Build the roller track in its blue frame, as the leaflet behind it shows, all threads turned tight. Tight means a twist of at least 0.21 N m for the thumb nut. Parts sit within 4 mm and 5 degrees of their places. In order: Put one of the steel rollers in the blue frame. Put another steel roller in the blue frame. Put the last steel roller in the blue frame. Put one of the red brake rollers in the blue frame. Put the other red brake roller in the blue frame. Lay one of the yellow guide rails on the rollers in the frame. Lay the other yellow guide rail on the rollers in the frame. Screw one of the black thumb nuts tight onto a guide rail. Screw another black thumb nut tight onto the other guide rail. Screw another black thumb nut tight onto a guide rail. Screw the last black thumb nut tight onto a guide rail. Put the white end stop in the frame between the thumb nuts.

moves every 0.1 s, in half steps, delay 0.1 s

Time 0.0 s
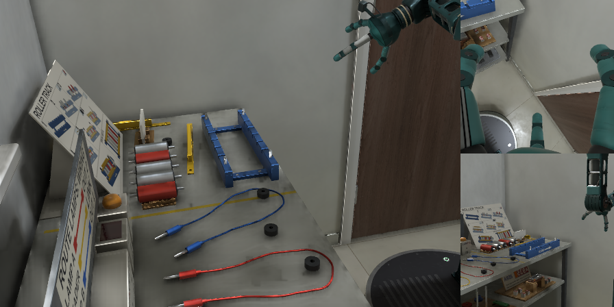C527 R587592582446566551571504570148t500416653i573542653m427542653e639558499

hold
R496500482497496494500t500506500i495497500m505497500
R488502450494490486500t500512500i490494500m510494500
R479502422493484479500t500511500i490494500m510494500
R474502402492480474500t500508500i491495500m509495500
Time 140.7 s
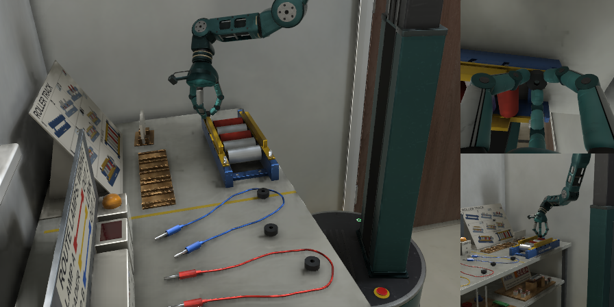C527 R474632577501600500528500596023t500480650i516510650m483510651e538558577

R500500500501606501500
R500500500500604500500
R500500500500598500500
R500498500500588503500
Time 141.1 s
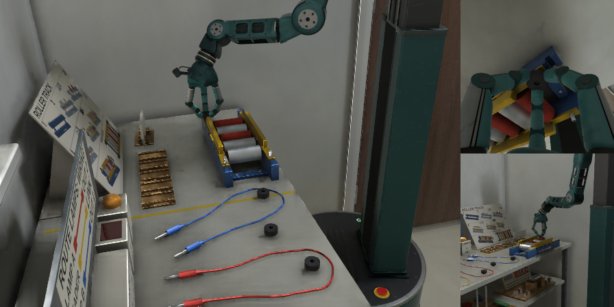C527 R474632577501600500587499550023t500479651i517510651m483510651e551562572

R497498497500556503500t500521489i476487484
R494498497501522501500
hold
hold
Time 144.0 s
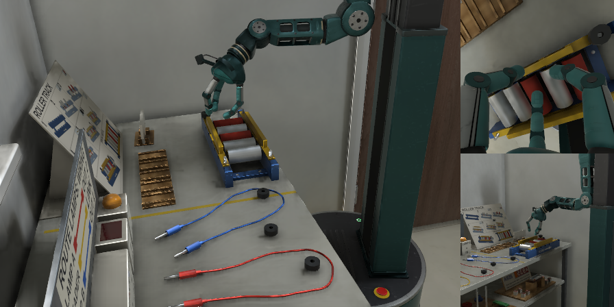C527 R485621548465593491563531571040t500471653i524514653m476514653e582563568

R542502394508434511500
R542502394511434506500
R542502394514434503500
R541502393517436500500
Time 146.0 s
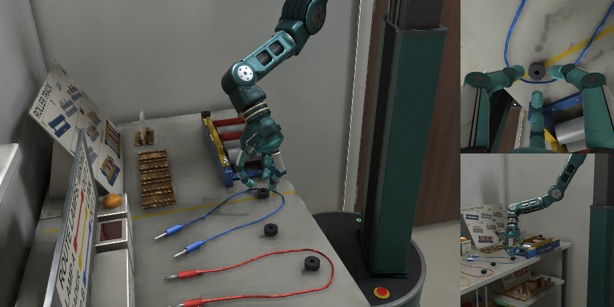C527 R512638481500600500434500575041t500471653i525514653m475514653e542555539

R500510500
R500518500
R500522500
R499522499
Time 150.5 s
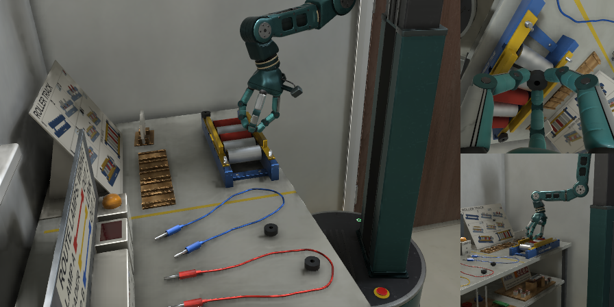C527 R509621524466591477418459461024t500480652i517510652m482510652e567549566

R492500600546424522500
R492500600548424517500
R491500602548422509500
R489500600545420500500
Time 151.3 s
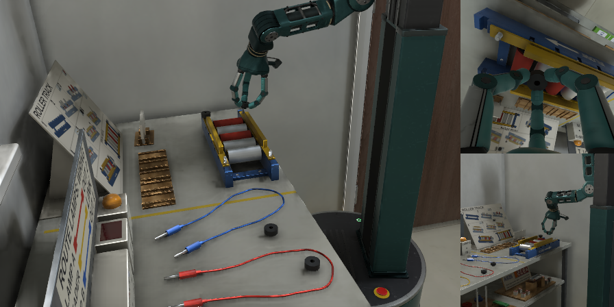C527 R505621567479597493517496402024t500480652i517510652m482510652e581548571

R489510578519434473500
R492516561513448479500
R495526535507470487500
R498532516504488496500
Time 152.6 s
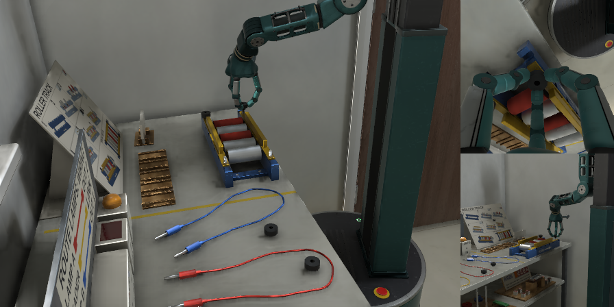C527 R503629583500600500560500420024t500480652i517510652m482510652e575549567

hold
hold
R500504500
R500508500
R500510500
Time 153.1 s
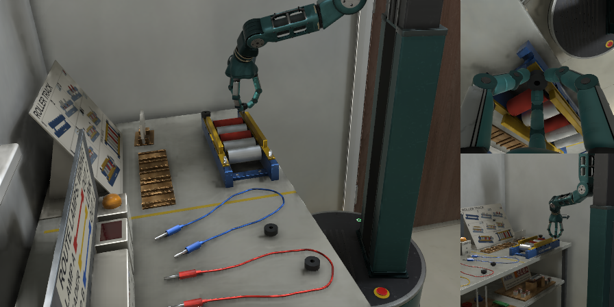C527 R503630583500600500560500420024t500480652i517510652m482510652e575549567

R500510500
hold
hold
R500502500500546500500
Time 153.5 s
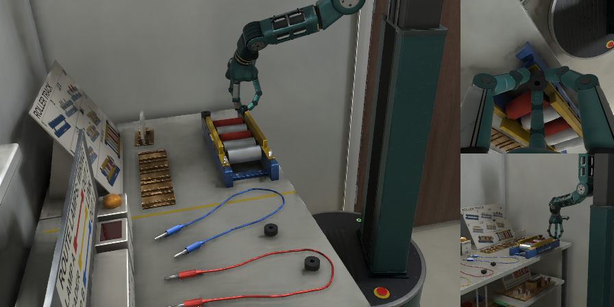C527 R503632583500600500560500420024t500480651i517510652m482510652e575549567

R499502499500590500500
R499502499500608500500t500511495i486491493m514491493
R499502499500610500500m514491493
R499502499501610499500m514491493
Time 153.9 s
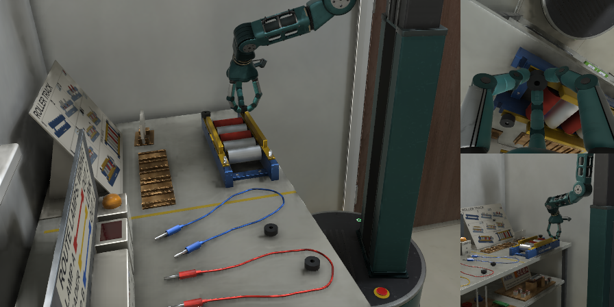C527 R503632583499600500512500401024t500480651i517510652m483510652e567549567

R497502500500610497500i486491493m514491493
R497502500499610499500
R497502500499610499500
R497502500499610499500
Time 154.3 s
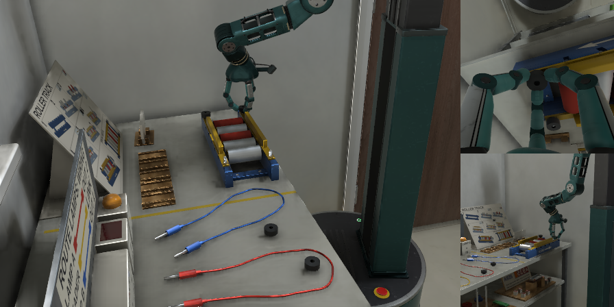C527 R503632583499600501428500430023t500480652i517510652m483510652e549546569

R499502501499612499500
R499502501497610500500
R499502501499610501500
R499502501500610500500
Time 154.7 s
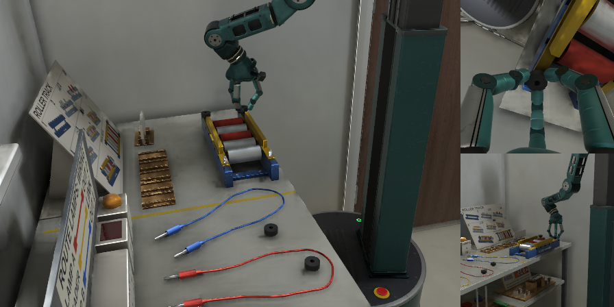C527 R503632583500600500400500504023t500480652i517510652m483510652e544545573

R499502501499610499500
R499502501497612500500
R499502501499612501500i486491493m513491493
R499502501500610503500i487491493m513491493
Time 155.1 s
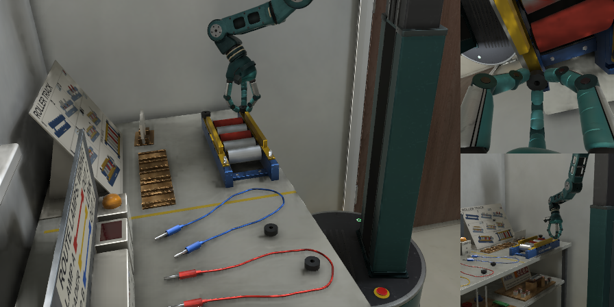C527 R503632583501600500427500569023t500480652i517510652m483510652e546545576

R499502501500610503500i487491493m513491493
R499502501500612503500i487491493m513491493
R499502501499612501500i487491493m514491493
R500502503500610503500i487491493m514490493
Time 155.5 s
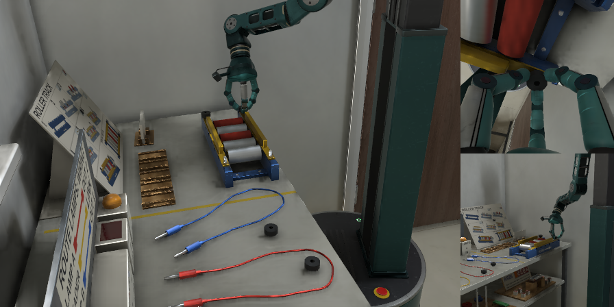C527 R503632583501600500501500600024t500480651i517510652m483510652e557548574

R500502503501610501500i487491493m514490493
R500502500501612501500i487491493m513490493
R500502500500608503500i487491493m513490493
R501502501500598503500i487491493m514490492
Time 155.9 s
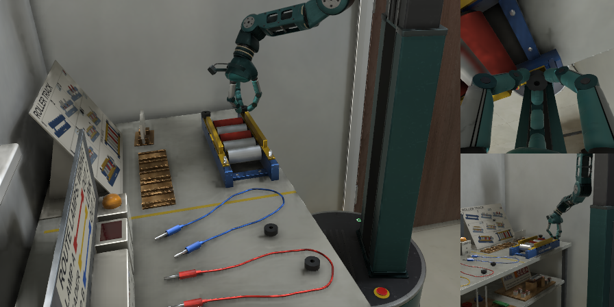C527 R503632583501600500580499560024t500480651i517510652m483510652e572549566

R501502501501586501500i487491493m514490492
R500502500504570501500t500507497i491494496m509493496
R500502500503542503500t500502499i498499499m502498499
R499500501t500499500i501500500m499500500
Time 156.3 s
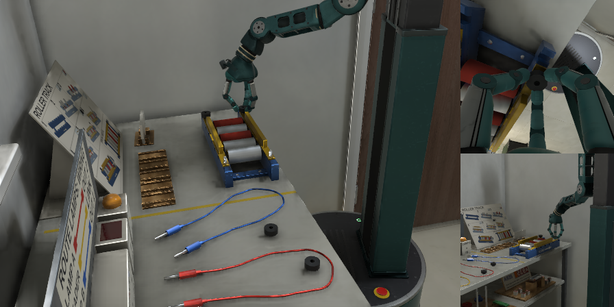C527 R503632583501600500600499507024t500479651i517510652m482510652e578548565

R499498501500504500500t500499500i501500500m499501500
R499494501500492500500t500498500i501501500m499501500
R500490503500464500500t500498500i502501500m498501500
R499488504501438501500t500494500i506504500m494504500
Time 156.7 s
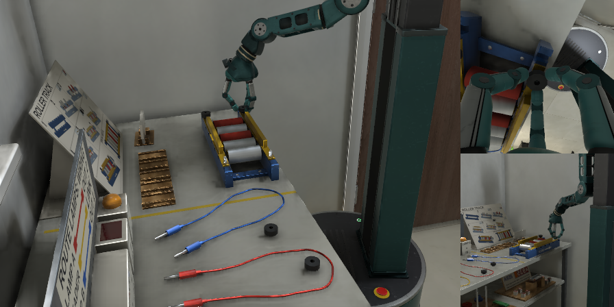C527 R503631583500600499600500506028t500477652i519511652m481511652e578548564

R497490503501418501500t500494500
R499496501500404500500i505503500
R499500501499396499500
R499500501499392499500t500499501
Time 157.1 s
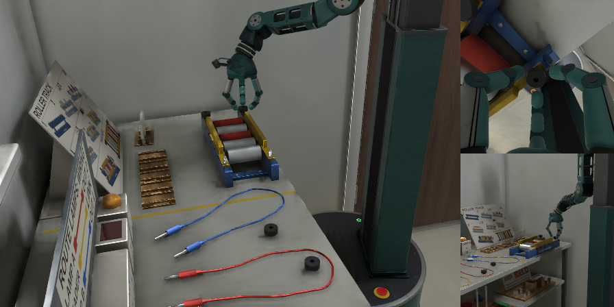C527 R503629584500600500580500559041t500471652i525514652m475514652e573549566

R499500501500392500500
R499500501500392500500
R500500500500392497500
R500500500500392497500
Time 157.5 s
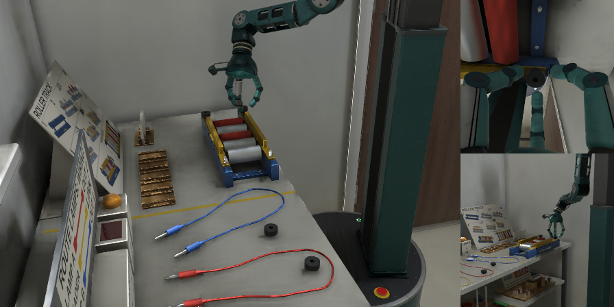C527 R503629584499600500513500599043t500470653i526515652m474515652e560548572

R500500500500392497500
R500502500501392499500
R499504499501392499500
R499502499501392499500
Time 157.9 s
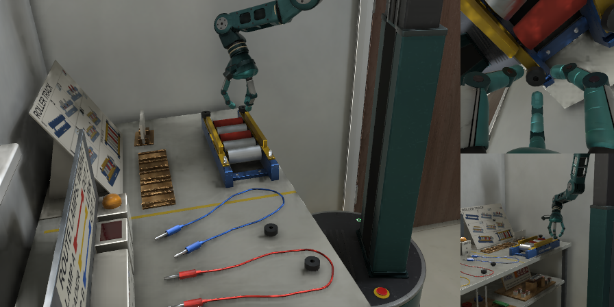C527 R503630584499600500430500571043t500470653i526515652m474515652e547545575

R499500499501392499500
R501500499499394499500
R501498499499394499500
R500496500500392500500
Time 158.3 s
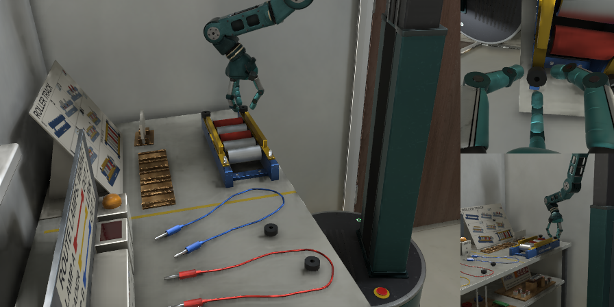C527 R503630584500600499400500499043t500470653i526515652m474515652e545545572

R500496500501392501500
R501498499503392500500
R501500499501392499500
R501500499500394500500
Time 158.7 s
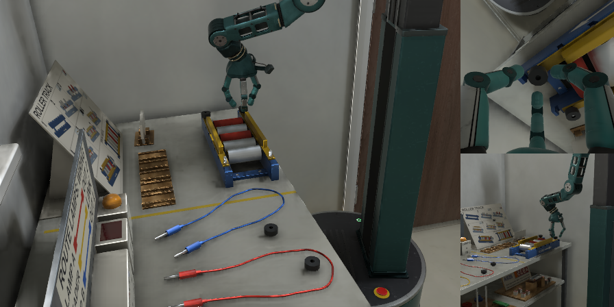C527 R503629584500600500432500427043t500470653i526515652m474515652e553547568

R501500499500394500500
R503500500501392501500
R503504500500392503500
R501508499499392501500
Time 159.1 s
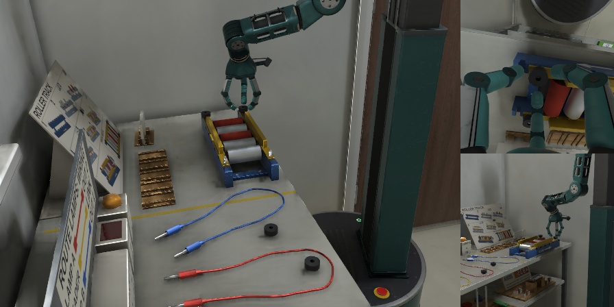C527 R503629584501600500506500400043t500470653i526515652m474515652e567549567

R501510499499414501500t500506500i496498500m504498500
R501508499500456503500i491495500
R500506497500486503500t500506500i495497500m504498500
R499504499t500506500i496498500m504498500
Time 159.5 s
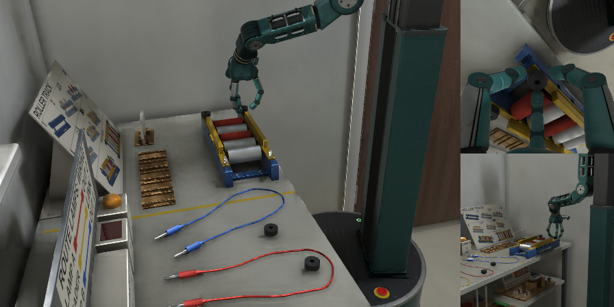C527 R503631583500600500553500415036t500475653i523513652m477513652e574549567

Rt500504500i497498500m504498500
Rt500501500i499500500m502499500
Rt500504498i495497498m504497498
R500500500500520500500t500506497i493496497m506497497
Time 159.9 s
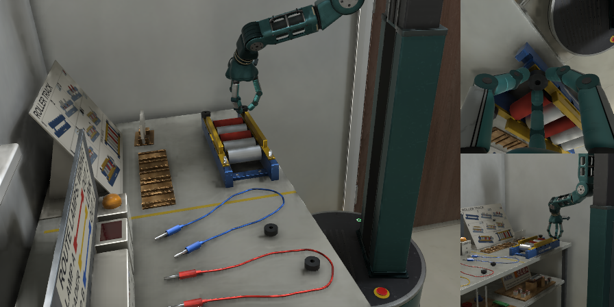C527 R503631583500600500554500416027t500479653i519511653m480511653e574549567

R500500500499562499500i493496497
R499500499499594499500t500506498i493496497m507496497
R499500499500606500500t500507497i492495496m508495496
R499500499501608499500t500508496i490494495
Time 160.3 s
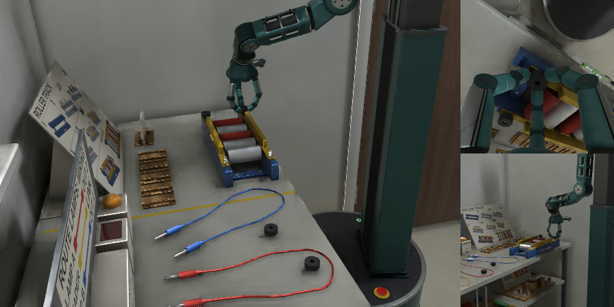C527 R503632583500600500507500400025t500480652i518510652m482511652e564549567

R499500499500608497500t500509496m509494496
R499498499499608499500t500510496i489493494m510494495
R499498499499608499500t500511495i487492493m512493494
R497500500499608499500
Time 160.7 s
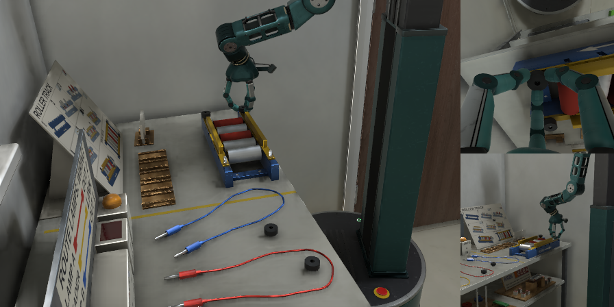C527 R503632583500600500440500420024t500480652i518510652m482511651e553547568

R497498500499608499500
R497498500500608500500
R497500500500608500500
R497498500499608501500
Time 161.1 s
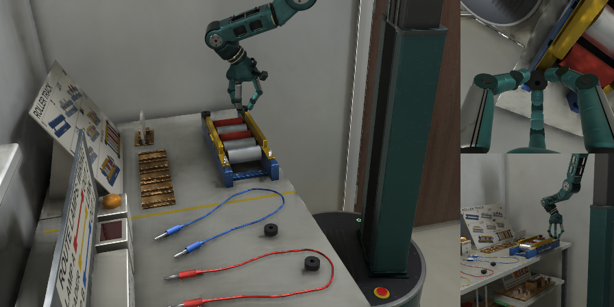C527 R503632583500600501401500487024t500480652i517510651m482510651e544545571

R497498500499608501500
R497500503499608501500t500511495i487492493m512492494
R497498503499608501500i487492493m512492494
R499498501499608501500i487492493m512492494
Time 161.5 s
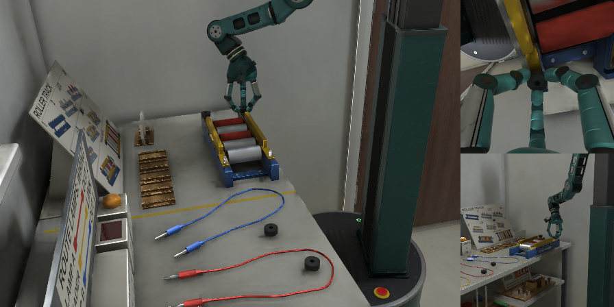C527 R503632583500600500429500570024t500480652i517510651m482510651e547546576

R499500501499608501500i487492493m512492494
R499500501500608500500
R500500503501608501500
R500500503501606501500
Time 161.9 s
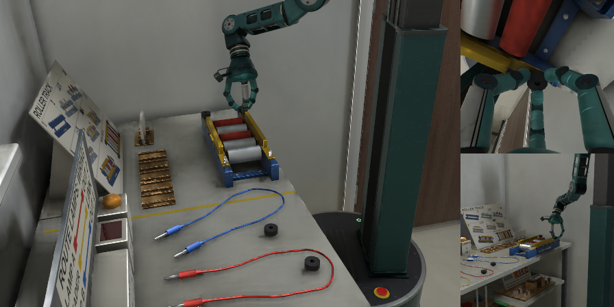C527 R503632583501600500501500600024t500480652i517510651m482510651e559548573

R500500503501608501500
R500500503501608501500i487492493m512492493
R501500501501606501500i488492493m512492493
R501500501501602501500i488492493m512492493
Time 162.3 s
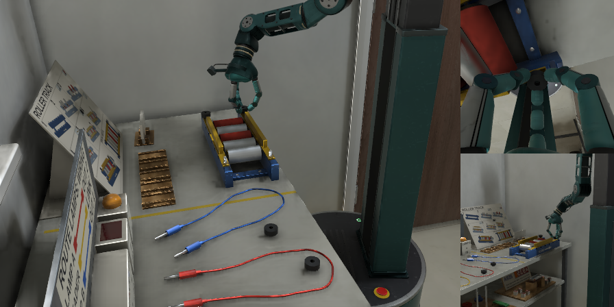C527 R503632583501600500566500575024t500480652i517510651m482510651e568549568

R501500501501590501500i487491493m512491494
R501500501501580501500i487492493m512491494
R501498501501558501500t500506498i494496497m506496497
R500498500501526501500t500499500i501500500m501500500
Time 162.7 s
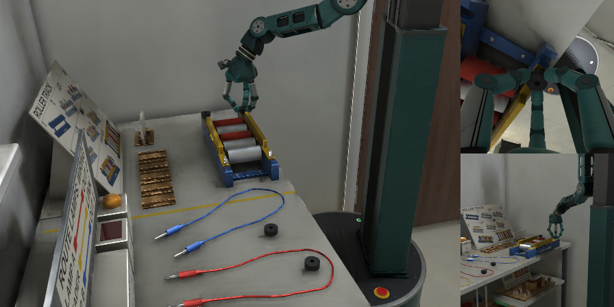C527 R503632583500600500599500516024t500480652i517510651m482511651e577549565

R500498500500508500500m499500500
Rt500498500i501501500m499501500
R501496501500482500500t500498500i501501500m499501500
R501492501501450499500t500497500i503501500m498501500
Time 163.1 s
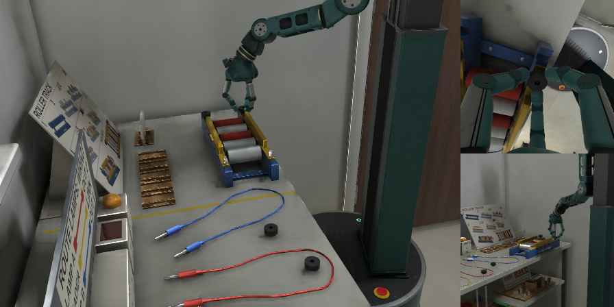C527 R503632583500600500600500503028t500478652i519511652m480512652e578548564

R500490503500428500500t500494500i506503500m494503500
R497492503500412500500t500494500m495503500
R499498501500400500500
R497500500500394500500i502501500
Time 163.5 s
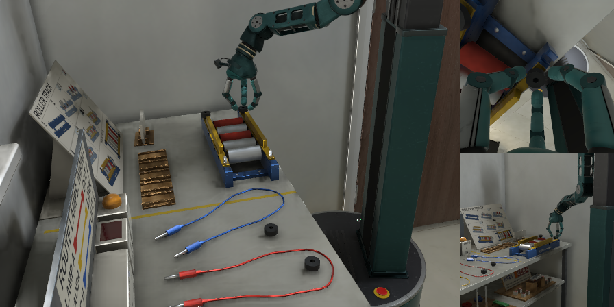C527 R503630584500600500587500549039t500472652i523514652m476514652e574549565

R497500500499392499500t500499500i502501501
R499500501499392499500
R500500500499392499500
R500500500500392497500
